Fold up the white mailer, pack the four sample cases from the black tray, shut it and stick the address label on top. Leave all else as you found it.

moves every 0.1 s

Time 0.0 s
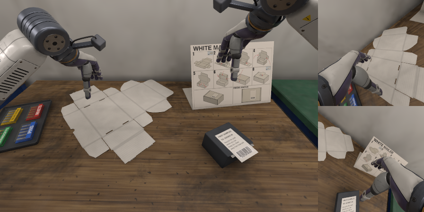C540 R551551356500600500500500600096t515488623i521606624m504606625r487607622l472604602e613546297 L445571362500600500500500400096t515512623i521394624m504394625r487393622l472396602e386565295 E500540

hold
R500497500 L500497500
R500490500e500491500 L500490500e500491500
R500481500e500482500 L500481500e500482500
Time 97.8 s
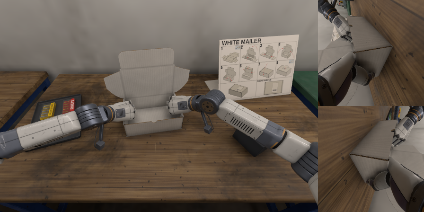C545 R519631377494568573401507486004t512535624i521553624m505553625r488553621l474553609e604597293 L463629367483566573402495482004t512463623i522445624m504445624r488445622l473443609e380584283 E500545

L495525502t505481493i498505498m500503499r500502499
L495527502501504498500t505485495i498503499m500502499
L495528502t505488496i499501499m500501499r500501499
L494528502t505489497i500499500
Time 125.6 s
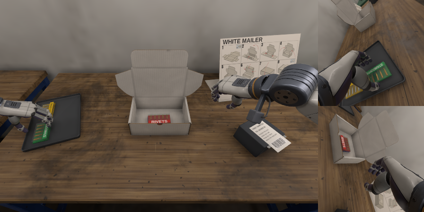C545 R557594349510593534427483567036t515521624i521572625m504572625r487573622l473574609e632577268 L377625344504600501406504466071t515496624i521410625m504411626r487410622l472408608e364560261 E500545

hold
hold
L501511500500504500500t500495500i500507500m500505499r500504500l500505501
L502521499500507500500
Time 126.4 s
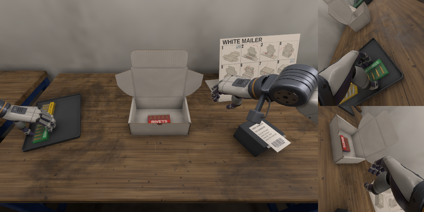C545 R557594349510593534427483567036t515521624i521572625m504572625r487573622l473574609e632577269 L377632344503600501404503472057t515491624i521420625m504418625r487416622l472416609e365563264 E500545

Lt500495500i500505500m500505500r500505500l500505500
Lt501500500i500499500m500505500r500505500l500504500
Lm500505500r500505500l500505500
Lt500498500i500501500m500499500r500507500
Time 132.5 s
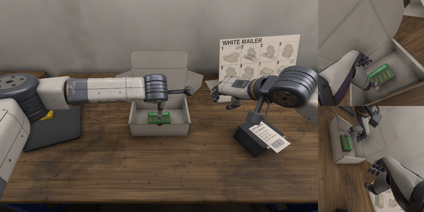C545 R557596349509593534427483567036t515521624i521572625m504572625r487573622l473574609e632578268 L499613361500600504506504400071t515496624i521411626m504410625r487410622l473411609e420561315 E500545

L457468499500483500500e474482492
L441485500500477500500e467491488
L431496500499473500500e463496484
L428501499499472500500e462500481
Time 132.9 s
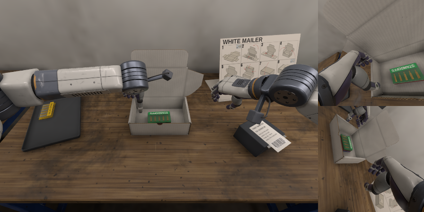C545 R557594349510593534427483567036t515521624i521572625m504572625r487573622l473574609e632577268 L476605360499600504537503407071t515496624i521411626m504410625r488410622l473411609e407555311 E500545

L428499500500472500500e465501480
L428501500500472501500e466500479
L430503502499472501500e471500480
L432506505499472501500
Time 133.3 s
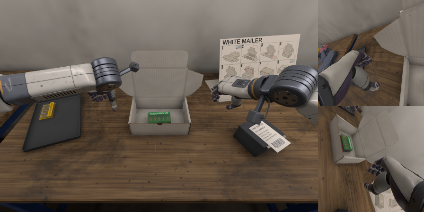C545 R557595349510593534427483567036t515521624i521572625m504572625r487573622l473574609e632577268 L450606361498600503566503425071t515496624i521411626m504410625r488410622l473411609e393555302 E500545

L433508509500473501500
L435510511500474500500
L436510512500474500500e487503488
L435511513500474501500e490503490
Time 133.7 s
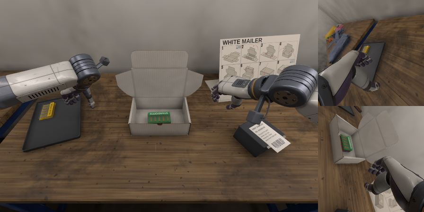C545 R557595349510593534427483567036t515521624i521572625m504572625r487573622l473574609e632577268 L419610365497600502592503460071t515496624i521411626m504410625r488410622l473411609e386558296 E500545

L436511513500474501500e494502494
L436511512500474500500
L435511512500474500500
L436511513500474501500
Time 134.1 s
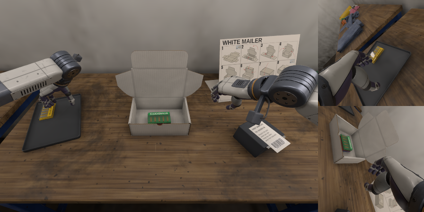C545 R557595349510593534427483567036t515521624i521572625m504572625r487573622l473574609e632577268 L393615370497600500600503496071t515496624i521411626m504410625r488410622l473411609e384560294 E500545

L436511513500474501500
L437511513501474501500e515503514
L447515511501479501500
L464523508500486501500
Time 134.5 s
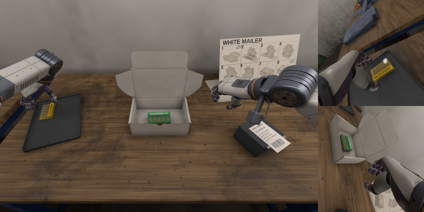C545 R557595349510593534427483567036t515521624i521572625m504572625r487573622l473574609e632577268 L369621374497600499596503529071t515496624i521411626m504410625r488410622l473411609e389562299 E500545

L483524504500493501500
L495514502
hold
L501500500
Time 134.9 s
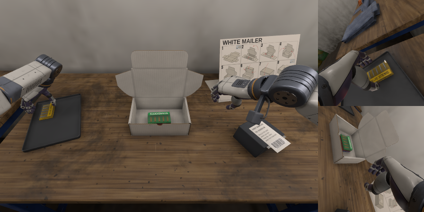C545 R557595349510593534427483567036t515521624i521572625m504572625r487573622l473574609e632577268 L366626375496600499594504533071t515496624i521411626m504410625r488410622l473411609e393565301 E500545

hold
L500502501t500495500i500503500m500505500r500505500l499503500
L499511504500501500500l499503500
L498520507500502500500i500503500m500505500r500505500l499502500
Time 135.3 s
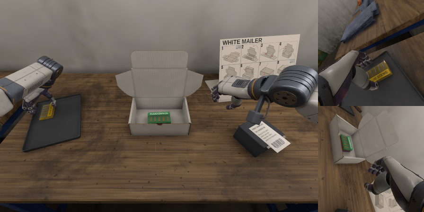C545 R557595349510593534427483567036t515521624i521572625m504572625r487573622l473574609e632577268 L366629376496600499595504532063t515492624i521413626m504415625r488415622l473417611e394566302 E500545

L498521506t500496500i500503500m500505500r500505500l499498499
L499515503t500496500i500504500m500505500r500505500l499497498
L500507501t500496500m500505500r500505500l499497498
Lt500496500i500504500m500505500r500505500l499492498
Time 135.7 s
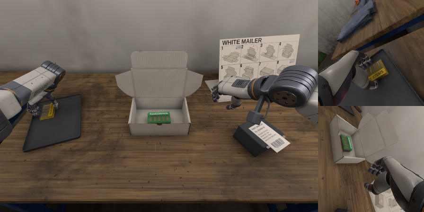C545 R557595349510593534427483567036t515521624i521572625m504572625r487573622l473574609e632577269 L365633377497600499595503531057t515489624i521417626m504419625r488420622l473418611e397569304 E500545

Lt500495500i500504500m500505500r500505500
Lt500500501i500504500m501500500r500505500
Lt501500500i500505500m500499500r500499500
Li500505500r500499500
L500505500t500499500i500501500m500501500r500501500
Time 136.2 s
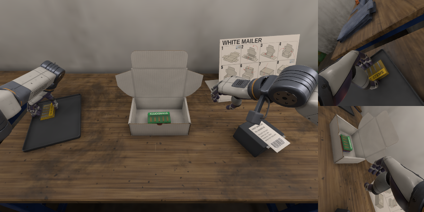C545 R557595349510593534427483567036t515521624i521572625m504572625r487573622l473574609e632577269 L365633377497600500595503531054t515490624i521422626m504420626r487421622l472410609e397569304 E500545

L500504500t500492499i500503499m500503499r500501500
L500500500t501485499i500506499m500505499r500502500
L500494500t501481498i500509499m500505499r500503499l500501500
L499481500
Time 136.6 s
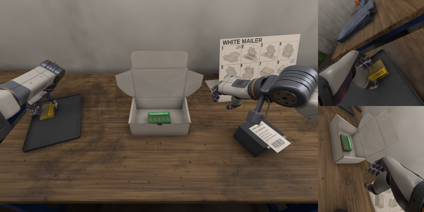C545 R557595349510593534427483567036t515521624i521572625m504572625r487573622l473574609e632577268 L366632377497600499595504531052t515488624i521422626m504422625r487422622l472411609e397569303 E500545

L500471500t501482498i500511499m500506499
L501477500l500501500
L501491500l500502501
hold
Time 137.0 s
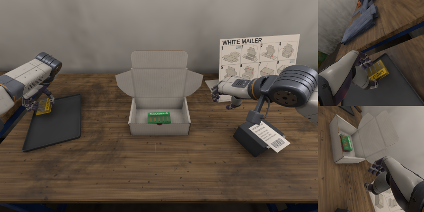C545 R557595349510593534427483567036t515521624i521572625m504572625r487573622l473574609e632577268 L366624377496600499595504531051t515488624i521422626m504422625r487423621l472412609e395565303 E500545

hold
Ll500499500
L504489498500502500500
L511471497500505500500e486483492
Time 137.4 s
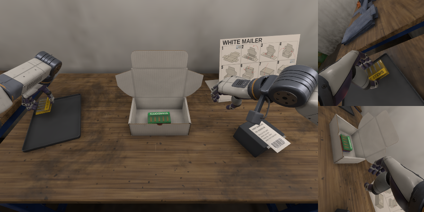C545 R557595349510593534427483567036t515521624i521572625m504572625r487573622l473574609e632577268 L367622377496600499596504529051t515488624i521422626m504422625r487423621l472412610e394565302 E500545

L522464495500511500500
L536475492500518499500
L545490490500522499500
L548495490500523500500
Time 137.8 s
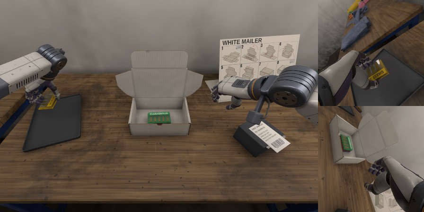C545 R557595349510593534427483567036t515521624i521572625m504572625r487573622l473574609e632577268 L381613374496600501600504504051t515488624i521422626m504422625r487423621l472412610e386559296 E500545

L548496490499524500500e488494488
L548495489499524500500
L549495489500524499500t500481498i499510498m501505499l500498499
L548495489500524499500
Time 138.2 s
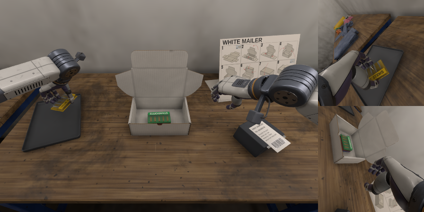C545 R557595349510593534427483567036t515521624i521572625m504572625r487573622l473574609e632577268 L401610369496600502595504471051t515488624i521422626m504422625r487423621l473412610e382557292 E500545

L548495490499524499500
L548495490499523500500e501497501
L549495490500523500500e501494502
L548495489500524499500
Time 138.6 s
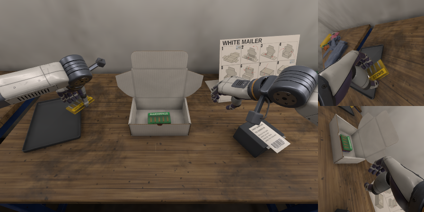C545 R557595349510593534427483567036t515521624i521572625m504572625r487573622l473574609e632577268 L421609365496600503581504441051t515488624i521422625m504422625r487423621l473413610e382556292 E500545

L548496489500524499500
L548494490500524499500
L551495491500524500500
L554495492500523500500e516497515
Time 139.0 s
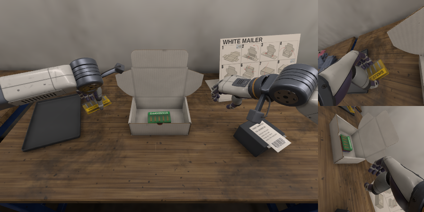C545 R557594349510593534427483567036t515521624i521572625m504572625r487573622l473574609e632577269 L442606361498600504556504417051t515488625i521422625m504422625r487423621l473413610e385556294 E500545

L560497494499522500500e520496519
L563499496499520500500e528497524
L566500498500518499500t499482498e535499526
L566500501500517499500
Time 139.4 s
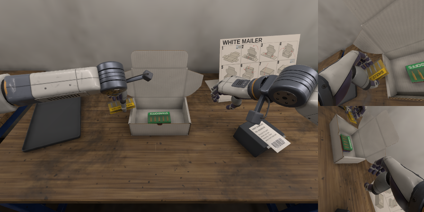C545 R557595349510593534427483567036t515521624i521572625m504572625r487573622l473574609e632578268 L467606360499600503531504405051t515488624i521422625m504422625r487423621l473413610e395555304 E500545

L566500502500516499500
L566501501500516500500
L563504501500516500500e541502519
L558511501500514500500e538505515
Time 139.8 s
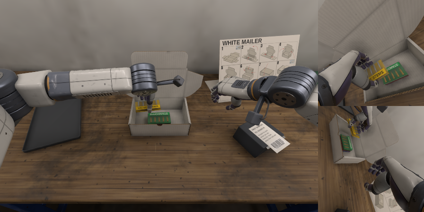C545 R557596349510593534427483567036t515521624i521572625m504572625r487573622l473574609e632578268 L493608361499600503509503400051t514488624i521422625m504422625r487423621l473413610e413557313 E500545

L543524500501511499500e530512510
L521539500e516520504
L505540500
L499528500
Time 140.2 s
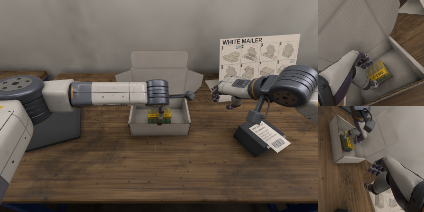C545 R557595349510593534427483567036t515521624i521572625m504572625r487573622l473574609e632577268 L502621361500600504502504400051t514488624i521422625m504422625r487423621l473413610e421562316 E500545

L499515500500500500500
L499506500
hold
hold
L500502500
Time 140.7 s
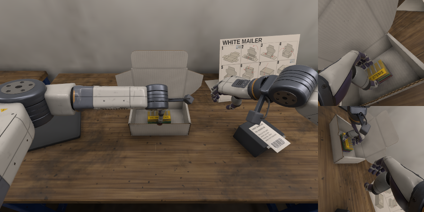C545 R557595349510593534427483567036t515521624i521572625m504572625r487573622l473574609e632577268 L502623361500600504502504400051t514488624i521422625m504422625r487423621l473413610e421565316 E500545

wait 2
Lt501486498i500507499m500504499r500502500l500498499
Lt500495500i500502500m500501500r500501500l500499500
L500501500t500501500i500499500m500499500r500499500
Lt500503500i500497500m500497500r500497500l500496499
Lt500505500i500495500m500495500r500495500l500495498
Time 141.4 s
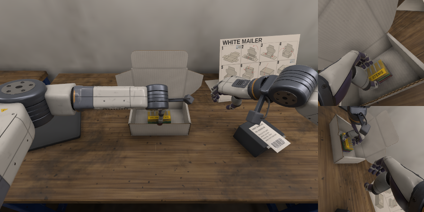C545 R557595349510593534427483567036t515521624i521572625m504572625r487573622l473574609e632577268 L502624361500600503502503400056t514491624i521420625m504420625r487421621l473411609e421565316 E500545

Lt500510500i500487500m500488500r500488500l499491497
Lt501506500i500490500m500490500l499494498
Li500494500l499497499
Ll500501501
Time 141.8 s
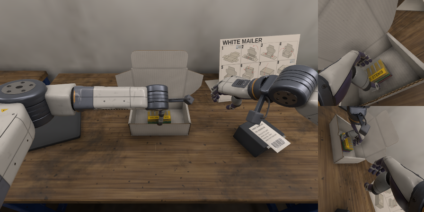C545 R557595349510593534427483567036t515521624i521572625m504572625r487573622l473574609e632577268 L502624361500600504502504400073t515498624i521409625m504410625r487410621l472406607e421565316 E500545

Lt500499500
R499497501500502501500 L500496500
R491480508499507506500 L499477500
R482461516499513512500 L497456500500500499500e493477500
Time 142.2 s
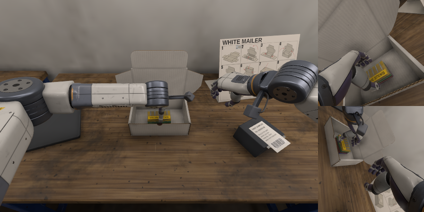C545 R556592350508594533431481570036t515521624i521572625m504572625r487573622l473574609e631578271 L502620361500600504502504400073t515497624i521410625m504410625r487409621l473410609e421564316 E500545

R476451521499517515500 L485448500501500496500e478472495
R476450521500518515500 L471453498502500493500
R474451521500517514500 L456462497503501490500
R472452522500516514500 L448467497504501488500
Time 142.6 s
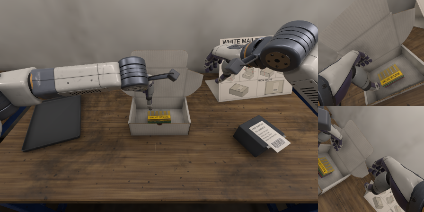C545 R546572358496595532455469584036t515521624i521572625m504572625r487573622l473574609e620577288 L492601360509599507502506400072t515497624i521410625m504409625r487409621l473410609e407555311 E500545

R465459523499515513500 L444470498504501487500
R460467524499514511500 L444471497504501487500e440497454
R454480523500510508500 L444472497504501487500e445496450
R452489522500508506500 L444472497504501487500e450498446
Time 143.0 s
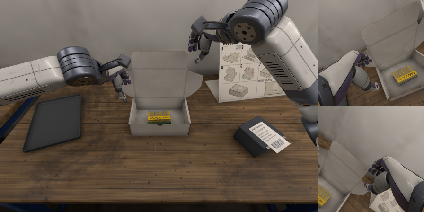C545 R527558369486593533478465591036t515521624i521572625m504572625r487573622l473574609e603572304 L467588359529595513502513401072t515497624i521410625m504409625r487409621l473410609e383554292 E500545

R450497522500506505500 L444471497504501487500e456501444
R450498522501505504500 L449473497504501488500e466500449
R449500522501504504500 L467483498502500492500e480499467
R453499520501504504500 L487494499e493500488
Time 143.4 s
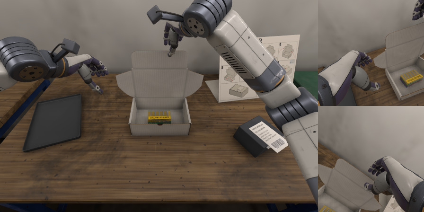C545 R506557378483593534487464592036t515521624i521572625m504572625r487573622l473574609e585570315 L451579358542589517504517402072t515497624i521410625m504409625r487409621l473410609e369555273 E500545

R471500513 L499500501500500499500e499500499
R490501505 Le500500500
R501500500500500500500
R501500499 L501499499
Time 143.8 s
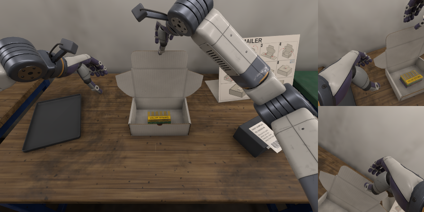C545 R501557380482592534488464593036t515521624i521572625m504572625r487573622l473574609e577569317 L451579358542589517504517402072t515497624i521410625m504409625r487409621l473410609e368554272 E500545

hold
R500507502t500504500i500495500m500495500r500495500l500495500
R501519504
R501528503i500495500m500495500r500495500
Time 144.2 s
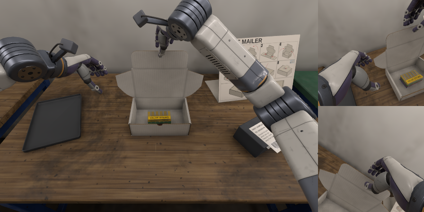C545 R501562381482592534488464593028t515525624i521568625m504568625r487569622l473570609e578571316 L451579358542589517504517402072t515497624i521410625m504409625r487409621l473410609e369554272 E500545

R501529502t500503500i500495500m500495500r500495500l500495500
R500524500t500503500i500495500m500495500r500495500l500495500
R500518500i500495500m500495500r500495500l500495500 L500500500
R500511500t500503500i500495500m500495500r500495500l500495500
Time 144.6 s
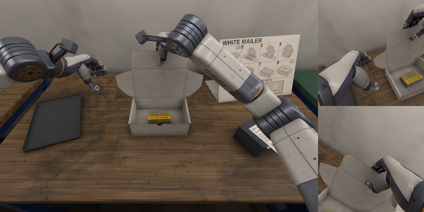C545 R501571381482592534488464592020t515527624i521562625m504562625r487563622l473565609e579577314 L451579358542589517504517402072t515497624i521410625m504409625r487409621l473410609e369554272 E500545

R500506500t500503500i500495500m500495500r500495500l500495500
Rt500504500i500495500m500495500r500494500l500495500
Rt499504500i500495500m500495500r500494500l500495500
Rt499504500i500495500m500495500r500494500l500495500
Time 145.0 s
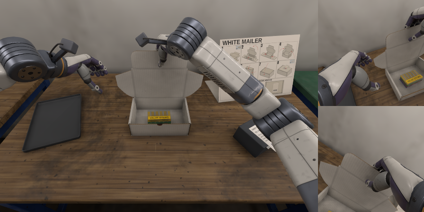C545 R501572381482592534488464592009t515532624i521556626m504556626r487556622l473559609e580578314 L451579358542589517504517402072t515497624i521410625m504409625r487409621l473410609e369554272 E500545

Rt500504500i500494500m500495500r500494500l500495500
Rt500504501i500495500m500495500l500495500
Rt500504500
R500500499504501500500t500504499i500497499m500499499r501495500l500494500
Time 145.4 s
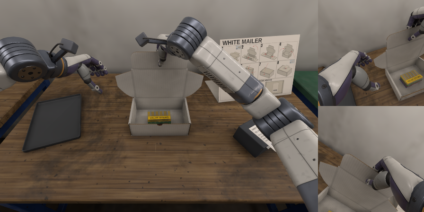C545 R501572381482592534488464593003t515534625i521553626m504551626r487552622l472553609e580578314 L451579358542589517504517402072t515497624i521410625m504409625r487409621l473410609e369554272 E500545

R500502497512501500500t501512496i499493497m500498498
R501503495518500500500t502520492i499489495m500497497
R501504494520500500500t503522491i499489495m500496498e516517489
R500505493521500500500t502521492i499488496m500496499
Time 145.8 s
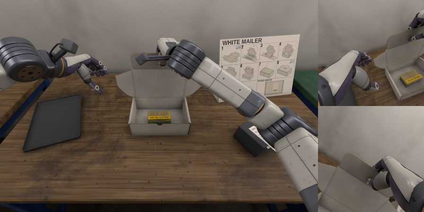C545 R501572380482582555489443581000t516536624i522551625m504549624r488548622l472549609e583583311 L451578358542589517504517402072t515497624i521410625m504409625r487409621l473410609e368554272 E500545

R500505492521500500500m500496499
R500506492521499500500i498488495
R500506492522500500500
R500507491522500501500
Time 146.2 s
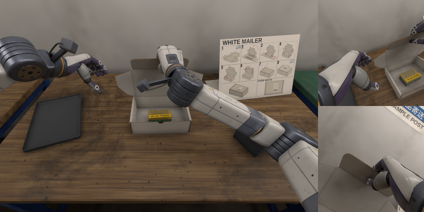C545 R501573377482563576489422562000t515536624i521550625m504549624r488548622l472549610e588592305 L451578358542589517504517402072t515497624i521410625m504409625r487409621l473410609e368554272 E500545

R500508492522500501500r500497498l501499499
R500509492522500500500e507523482
R500510493522500500500e505521482
R500511494522500500500e503521482
